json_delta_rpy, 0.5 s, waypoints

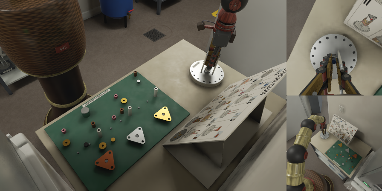R 657 429 71, -1 0 -100, 55 -84 0, 9. Base. Camera 935 -236 666, -45 44 -78, 68 73 2

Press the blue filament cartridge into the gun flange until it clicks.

{"arm": {"position": {"x": 0.4, "y": 0.2, "z": 2.1}, "grip": 0.00}, "base": {"forward": 0.2, "left": 0.0, "turn_left": 0.0}}
